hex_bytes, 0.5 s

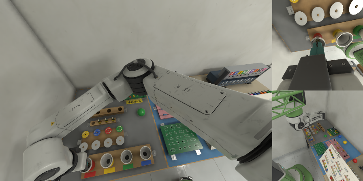R -223 520 21, 0 100 0, 99 0 16, 5. Base. Camera 616, 0 77 64, 100 0 0

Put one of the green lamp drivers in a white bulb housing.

7F97FB879800800800D6B800800800
